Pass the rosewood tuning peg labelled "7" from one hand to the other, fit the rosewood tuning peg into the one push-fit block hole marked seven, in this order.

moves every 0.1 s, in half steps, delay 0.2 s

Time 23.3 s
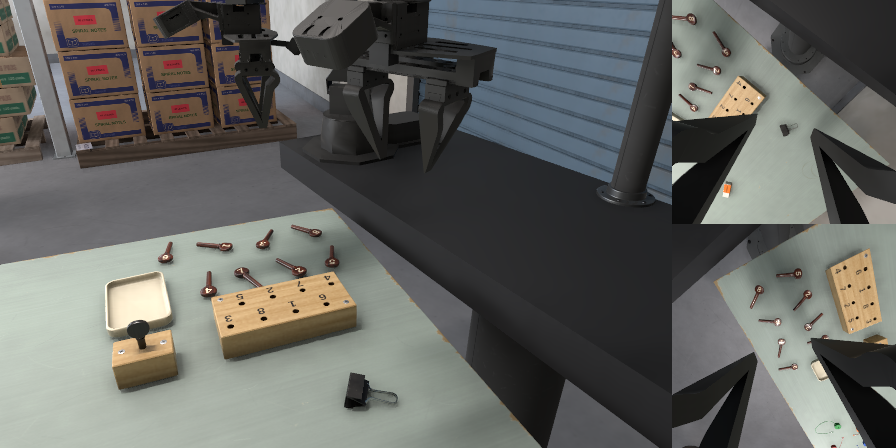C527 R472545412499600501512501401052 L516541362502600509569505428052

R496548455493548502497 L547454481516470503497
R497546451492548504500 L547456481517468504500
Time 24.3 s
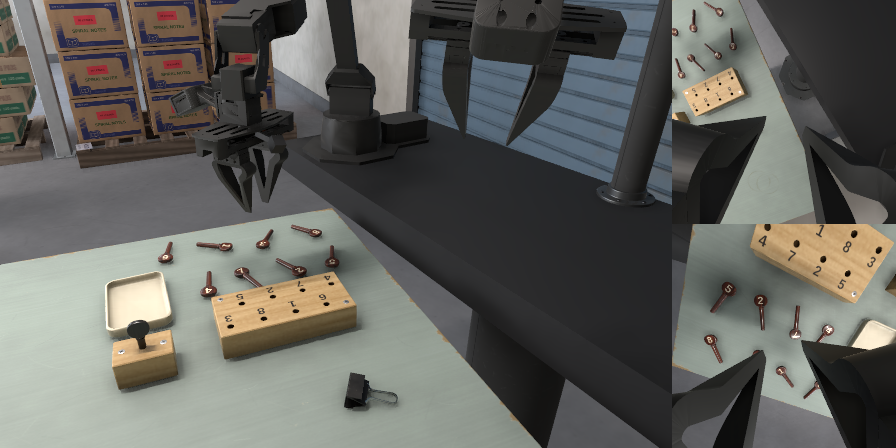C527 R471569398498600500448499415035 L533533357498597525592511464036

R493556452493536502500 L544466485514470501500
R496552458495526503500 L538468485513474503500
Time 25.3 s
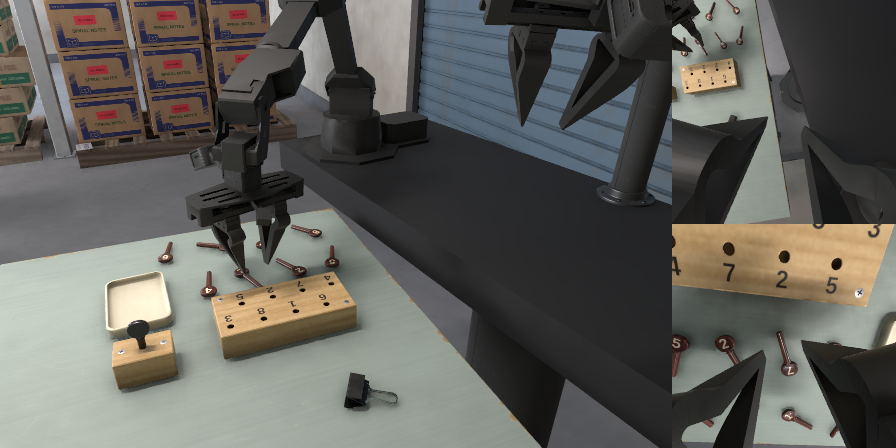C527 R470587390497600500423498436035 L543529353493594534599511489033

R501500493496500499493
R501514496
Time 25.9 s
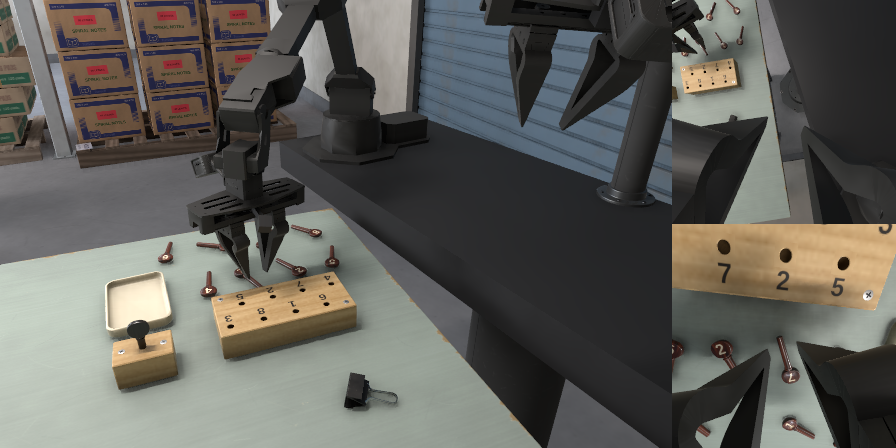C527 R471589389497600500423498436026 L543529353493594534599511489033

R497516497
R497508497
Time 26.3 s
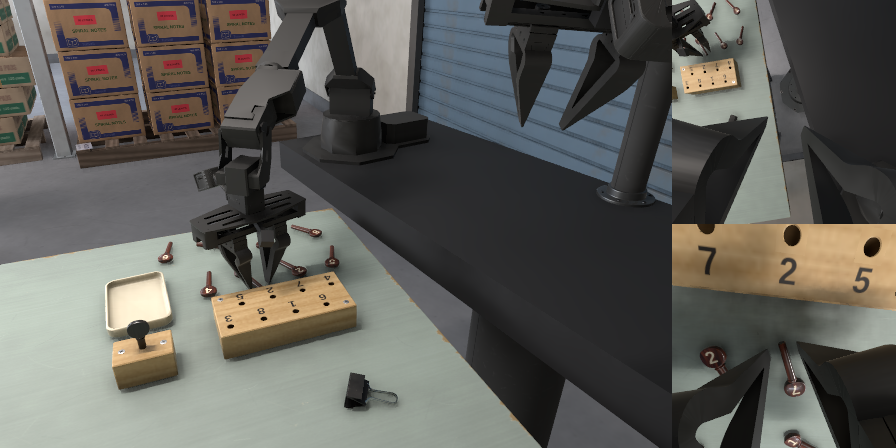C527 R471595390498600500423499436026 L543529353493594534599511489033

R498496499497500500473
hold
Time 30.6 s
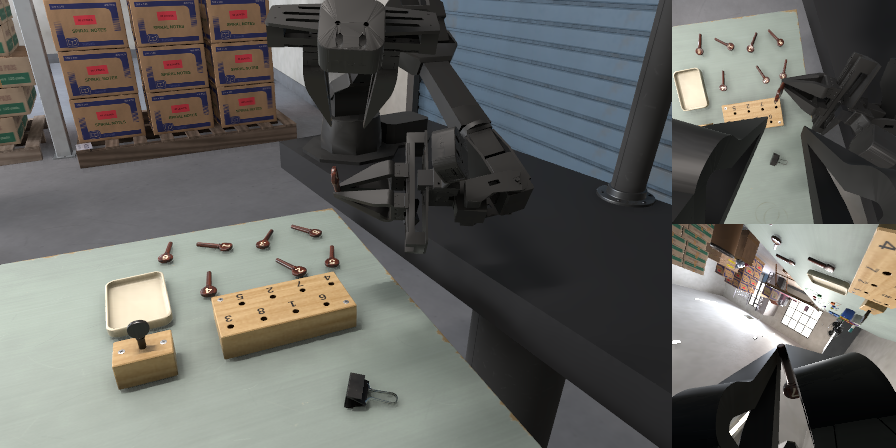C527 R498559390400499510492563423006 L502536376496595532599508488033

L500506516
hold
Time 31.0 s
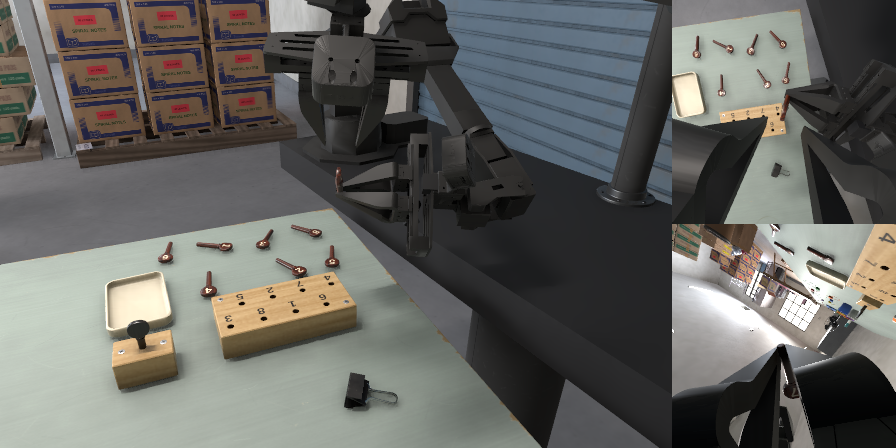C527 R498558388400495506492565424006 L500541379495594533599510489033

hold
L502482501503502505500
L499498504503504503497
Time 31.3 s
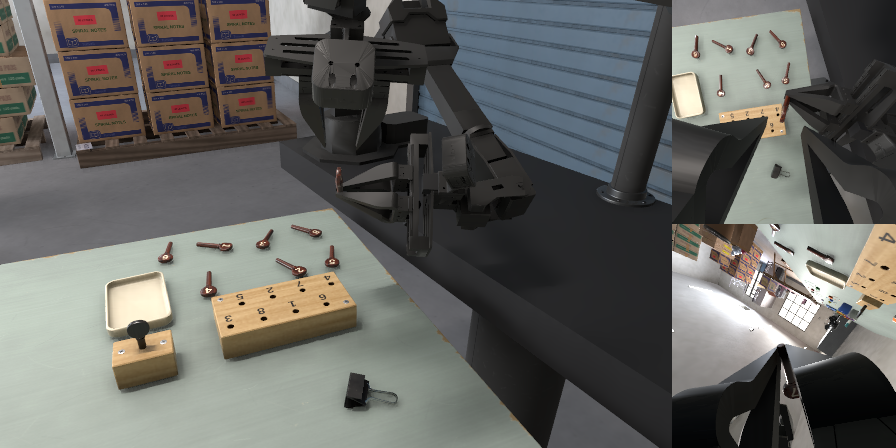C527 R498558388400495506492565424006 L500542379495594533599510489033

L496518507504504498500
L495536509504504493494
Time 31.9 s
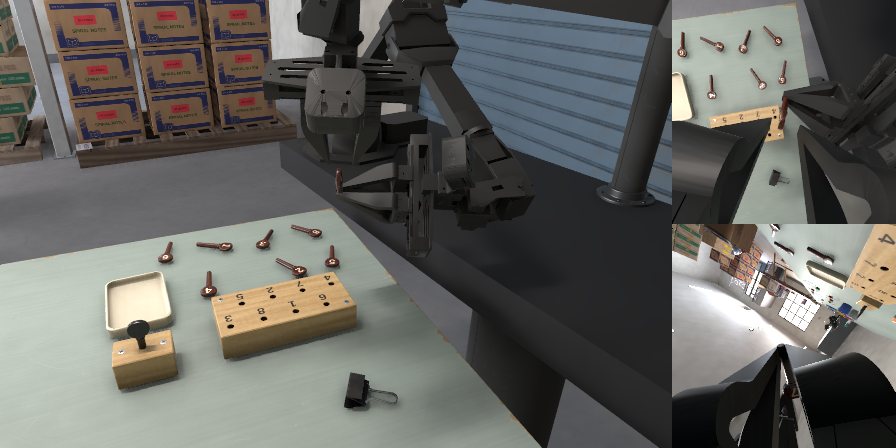C527 R498559388400495506492565425006 L500548381499594534599506486026

L499508507502500501500
hold
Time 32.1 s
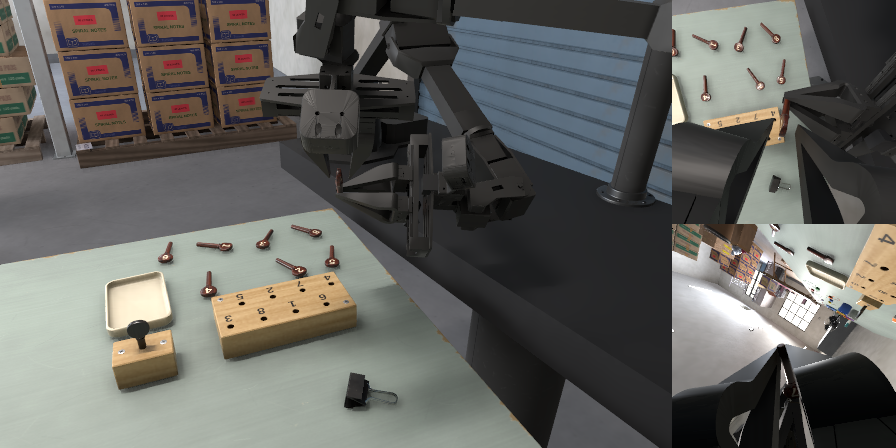C527 R498559388400495506492565425006 L500552382500594534599505485022

hold
L501492506502502501478
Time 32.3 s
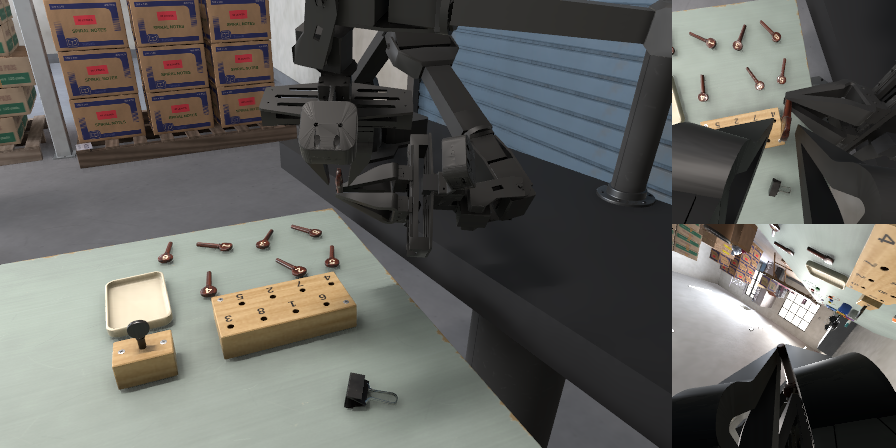C527 R498559388400495506492565425006 L499554382500594534599505486022

hold
hold
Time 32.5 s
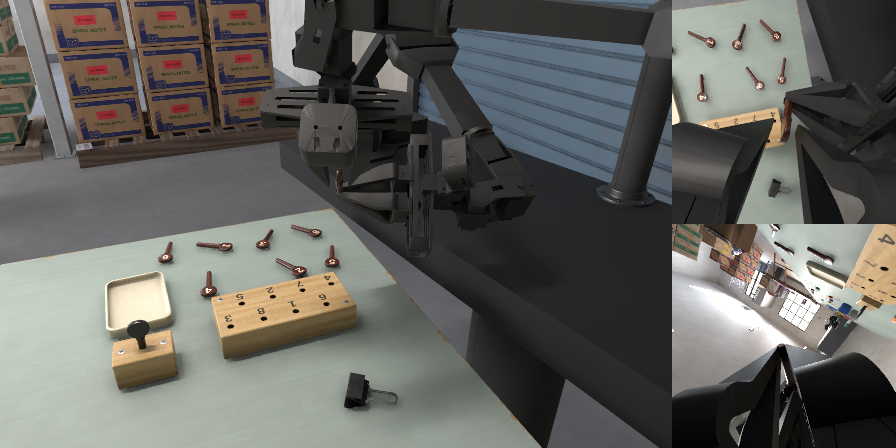C527 R498559388400495506492565425006 L499554382500594534599505486022

hold
hold
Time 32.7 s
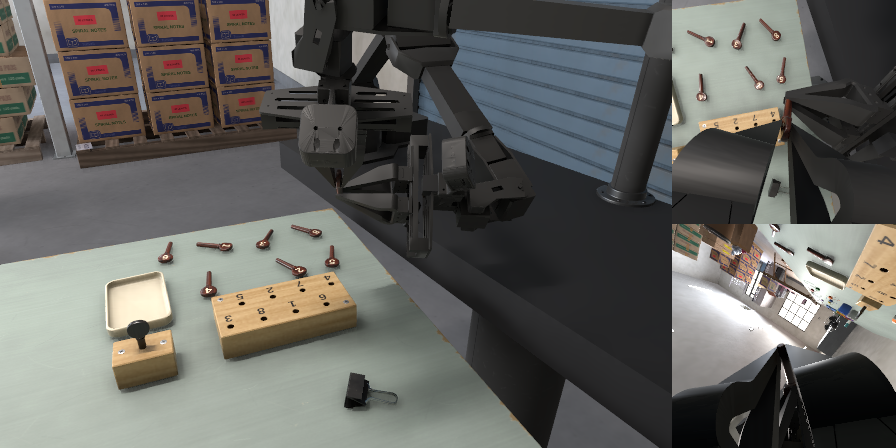C527 R498559388400495506492565425006 L499554382501594534599505486007

hold
L501484508502502504510
L501478508503502505508
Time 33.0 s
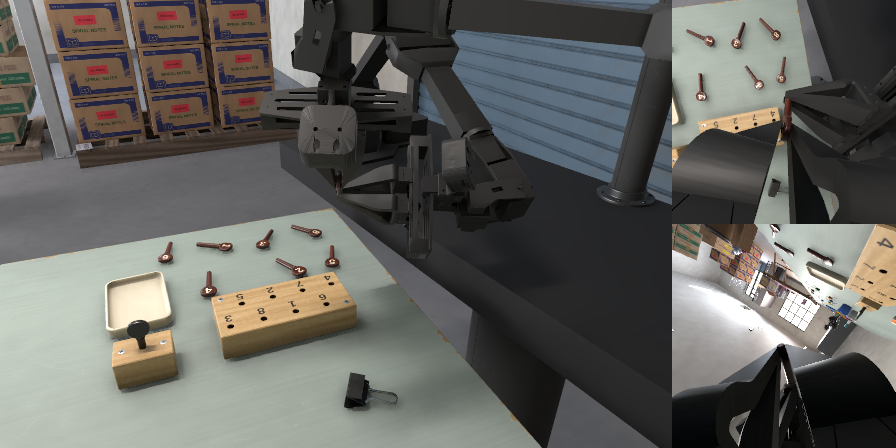C527 R498559388400495506492566425006 L499554382501594534599504486006

L502470507
L501462506504502508500
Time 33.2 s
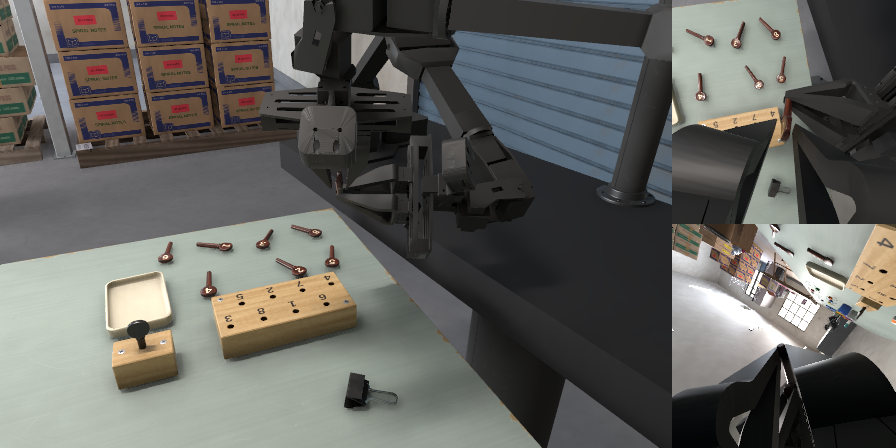C527 R498559388400495506492566425006 L499555382501594534599504486016

L500458503
L500454503505500509500
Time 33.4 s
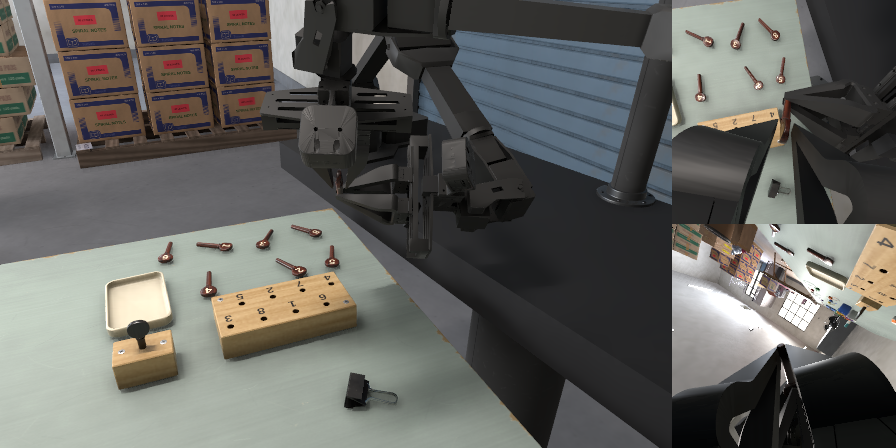C527 R498559388400495506492566425006 L500555382501594534599504485014

L500450503
L500448503
hold
L500448503
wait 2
L499444504
L499442504505500512500
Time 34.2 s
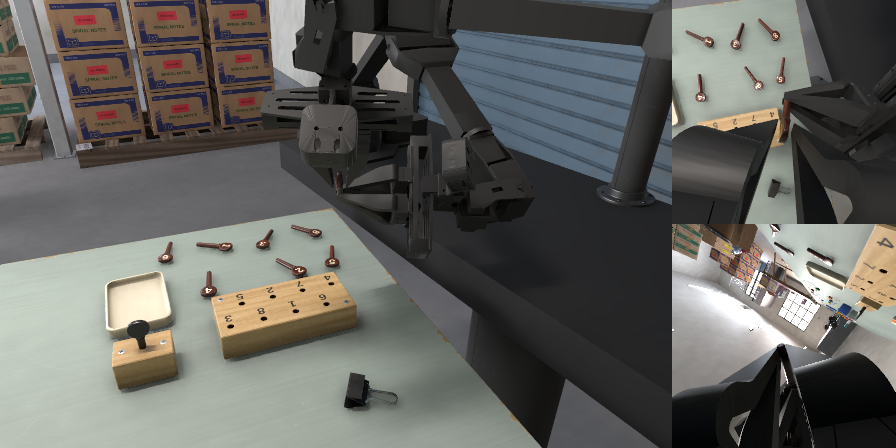C527 R498559388400495506492566425006 L500554382501594534599504485014

L499440504
L500440503
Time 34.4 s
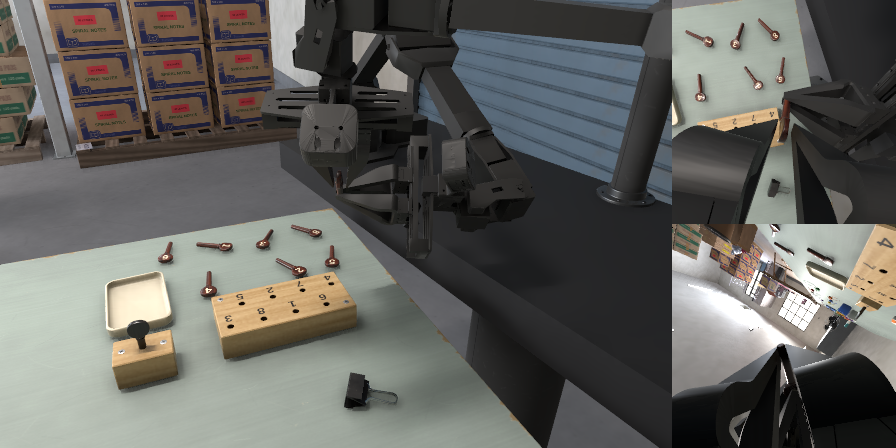C527 R498559388400495506492566425006 L500554382501594534599504485014

L502444504
hold
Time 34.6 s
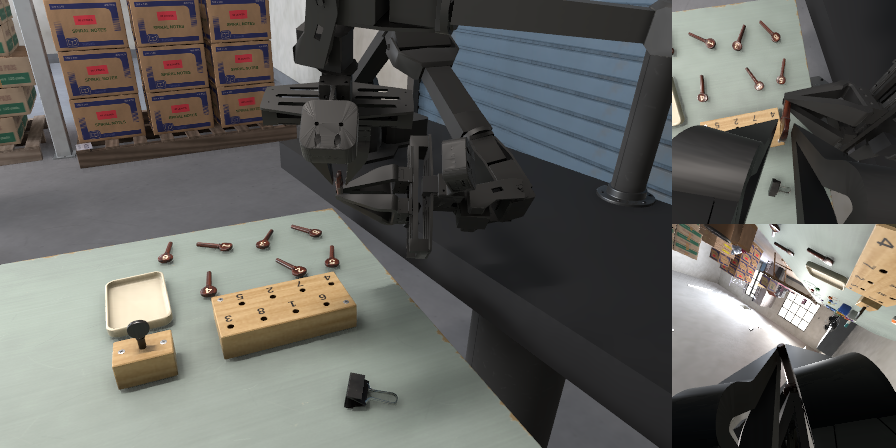C527 R498559388400495506492566425006 L500553382500594534599505486014

hold
L500456503
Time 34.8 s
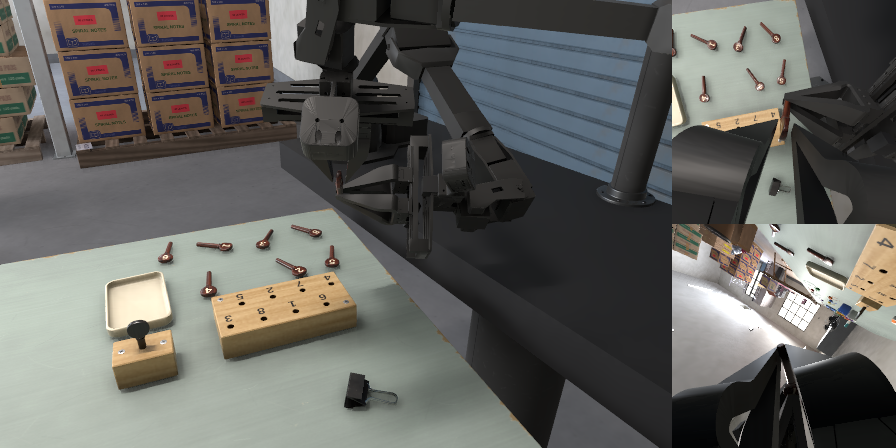C527 R498559388400495506492566425006 L500553382500594534599506486014

L499462504504500508486
hold
hold
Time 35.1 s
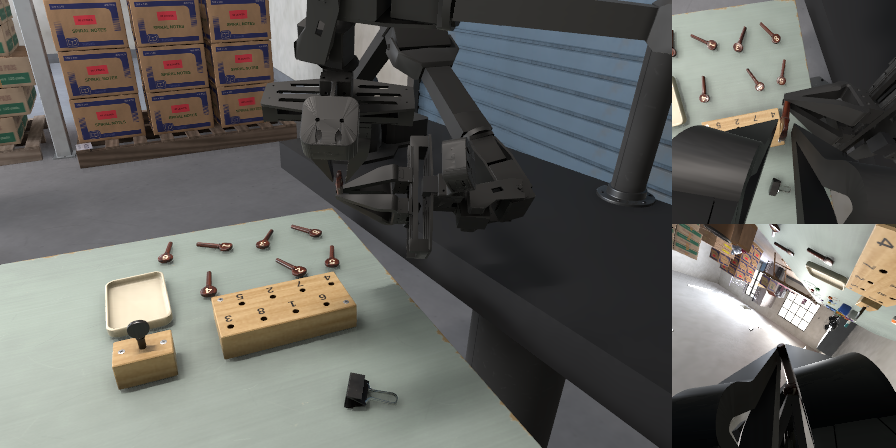C527 R498559388400495506492566425006 L500553382500594534599506486014

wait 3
R503486497497498500528
hold
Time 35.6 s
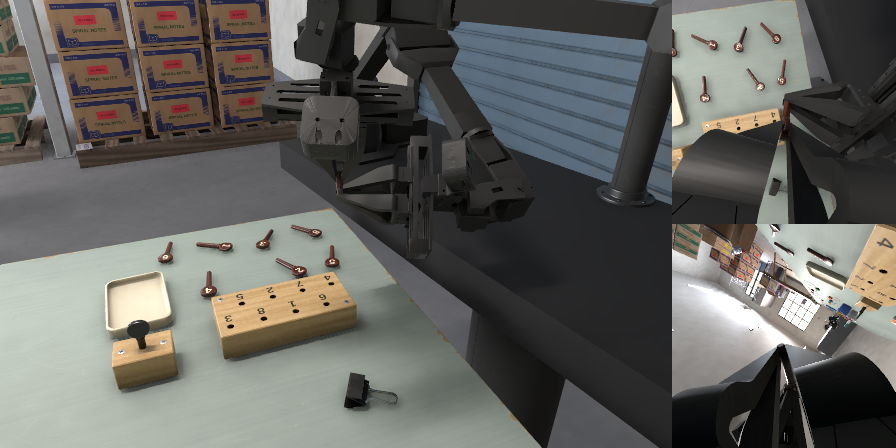C527 R498559388400495506492566425006 L500553382500594534599506486005

hold
hold
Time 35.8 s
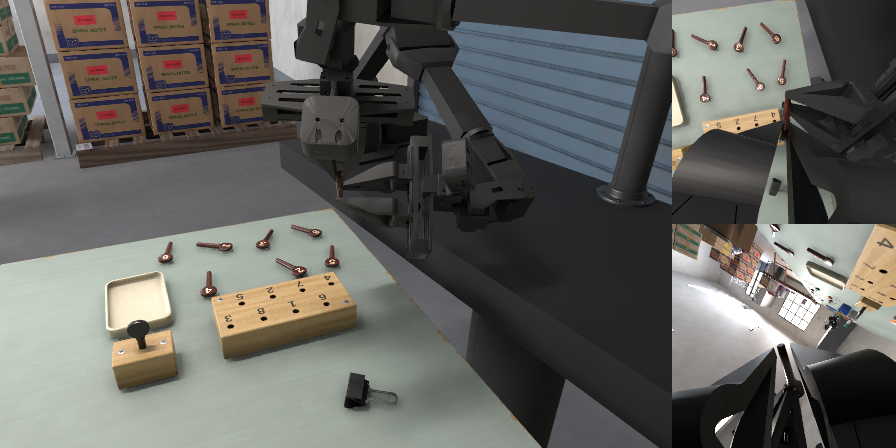C527 R498559388400495506492566425029 L500553382500594534599506486005

R510486498
R524486499496500499500
R542484506495498496500 L497468503504504508500
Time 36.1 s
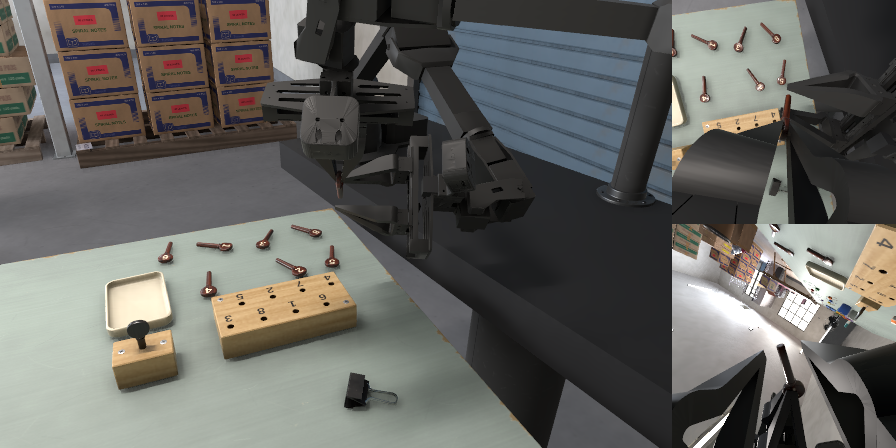C527 R498559388400495506492566425034 L500553382500594534599506486005

R558478517496496489500 L496478502500508510500
R564472535499490479500 L490488500493516515500
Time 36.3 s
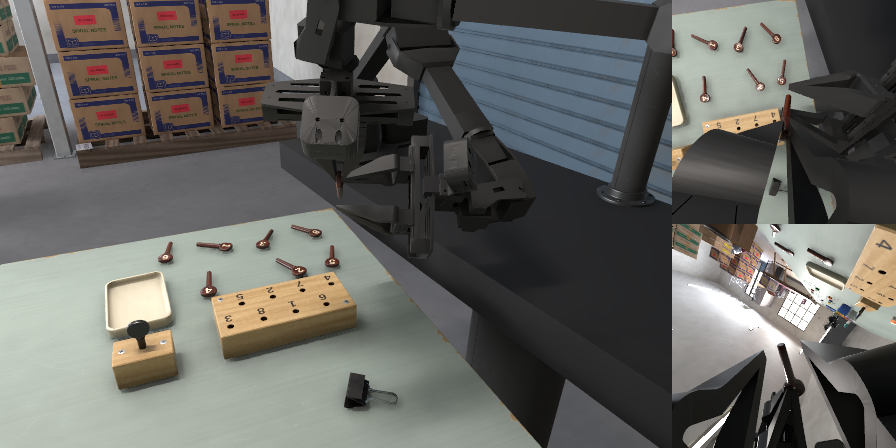C527 R499559389400495506492566425034 L500553382499594534599506486005

R558462561500486469500 L484498500488524521500
R547452581502482460500 L480506499482530524500
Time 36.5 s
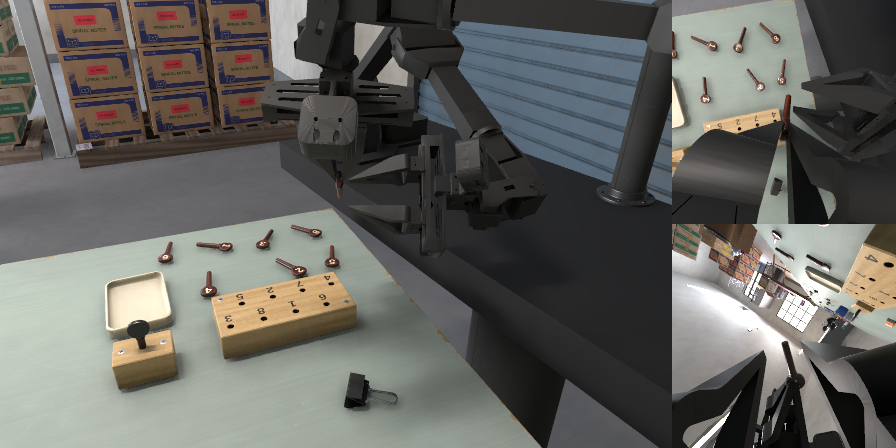C527 R504560390400497505495567426034 L499553382499594534598507483005

R536458595504480454500 L480510499480534527500
R531470601510480454500 L478508498477536528500
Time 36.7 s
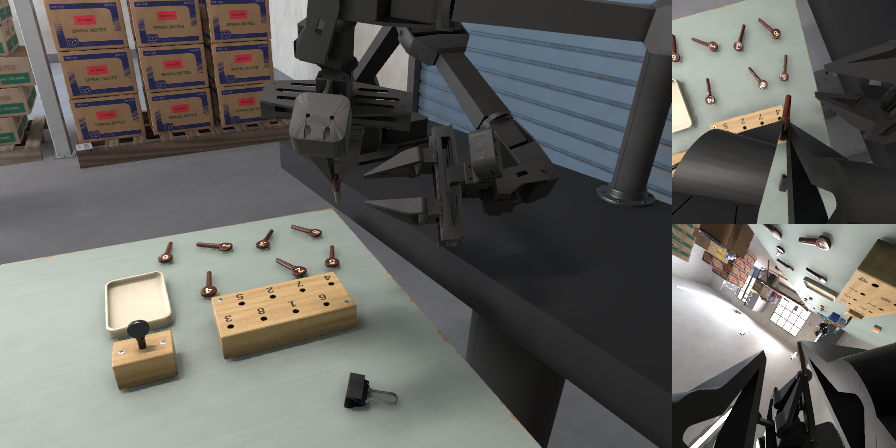C527 R508559395400505501503569428034 L498554381497595530597510476005

R528478601510480454500 L477506496477538528500
R527482590510482459500 L478508495474538525500
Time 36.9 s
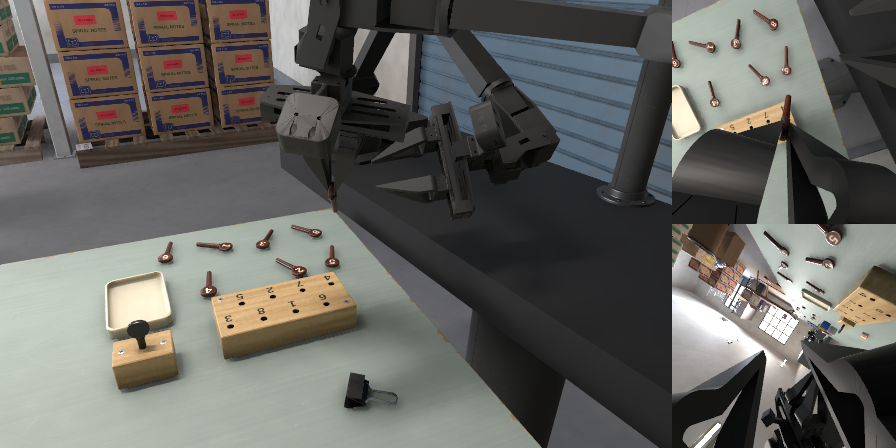C527 R511557402402517496515570430034 L497556381494597524593515466005

R524484574507486467500 L478504495474538525500
R516484552505490475500 L477500496475538524500
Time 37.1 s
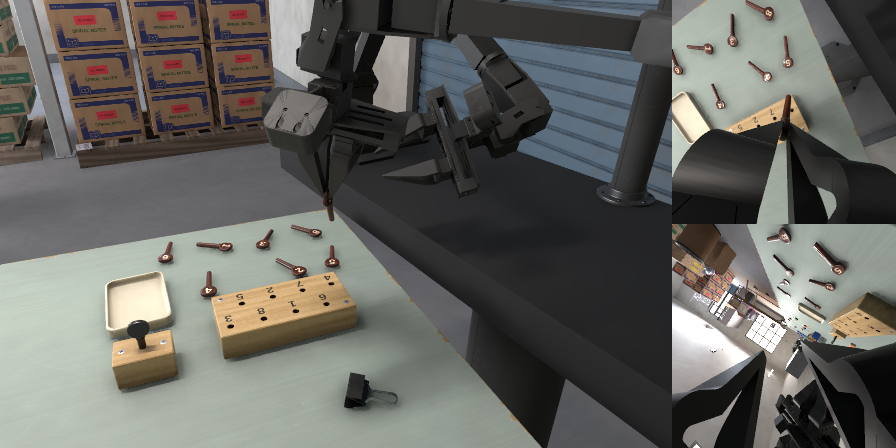C527 R513557410405529492527571435034 L496558380490598518588517455005

R509484530 L476496498475540524500
L476494498475540524500
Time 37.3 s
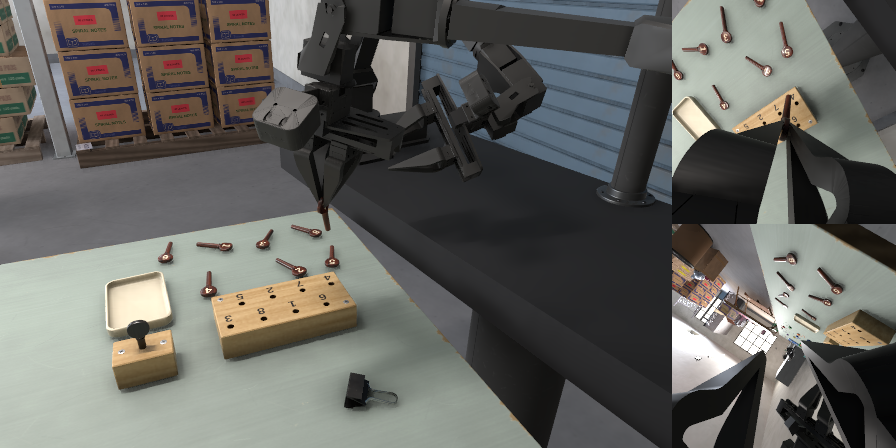C527 R515557416408537490535570438034 L495560379487598512581518445005

L476492498474540522500
R502482501 L476490498474538522500
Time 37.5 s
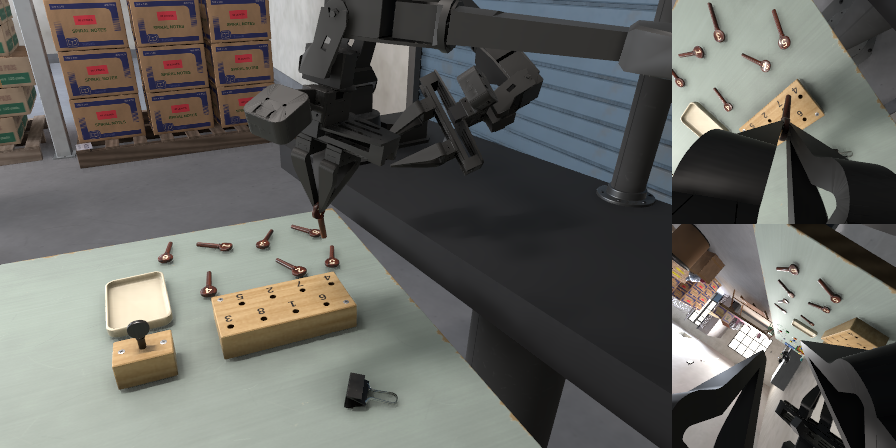C527 R516557418409540489538570440034 L493561378483598506574517435005

L477492499472538521500
L474488500472538521500
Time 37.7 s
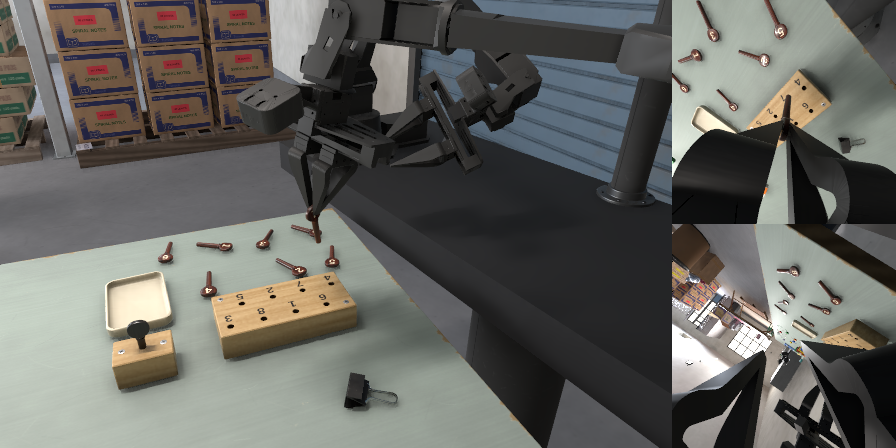C527 R516557419409540489538570440034 L492562378479598501565515426005

L476488501472540518500
L479494501473536517500
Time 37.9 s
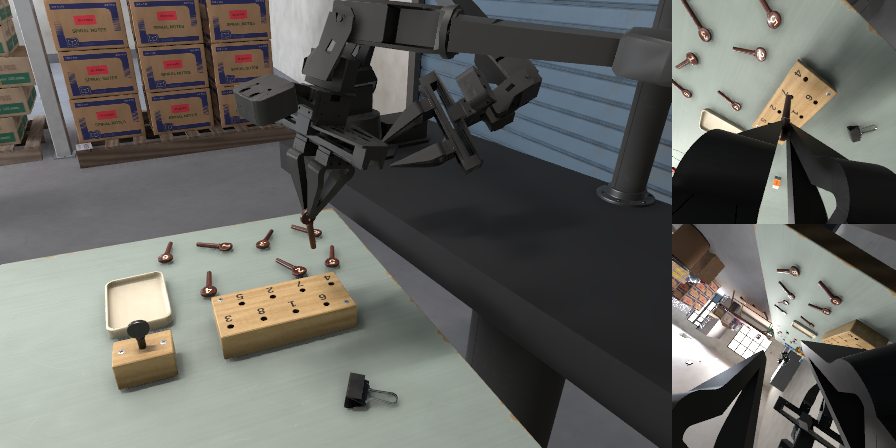C527 R516557419409540489538570440034 L490563378475597497558513420005

L482498500474530515500
L486510499481516513500
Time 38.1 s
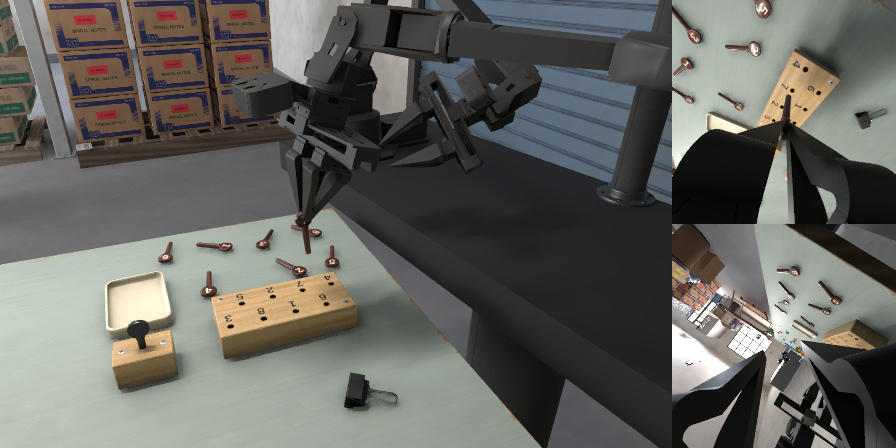C527 R516557419409540489538570440034 L489564377470595491546506411005

L495528496488504508500
L500532497495496506500
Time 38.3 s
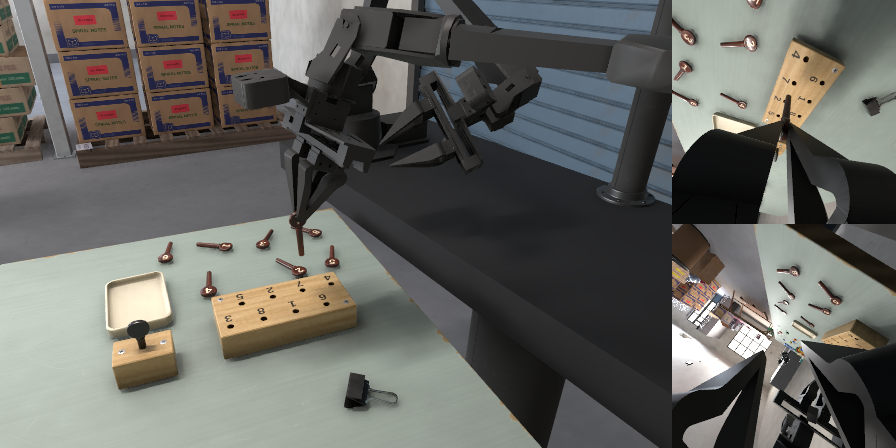C527 R516557419409540489538570440034 L487564377466593487539501408005

L501526498498492506500
L499514502499494504500
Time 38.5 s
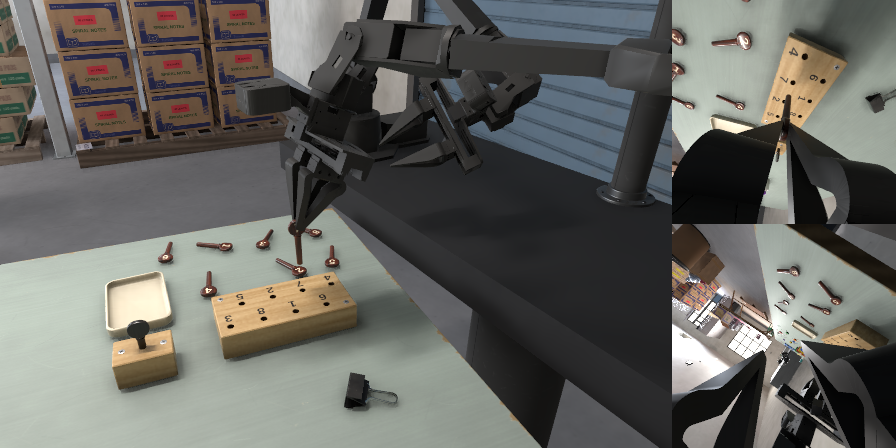C527 R516557419409540489538570440034 L487567377464592484538499408005

hold
L499496504
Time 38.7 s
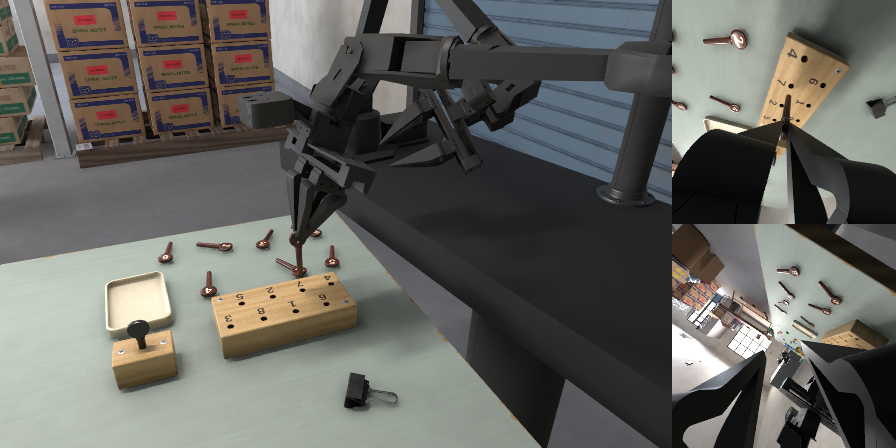C527 R516557419409540489538570440034 L487570376464592483541499409005

hold
hold
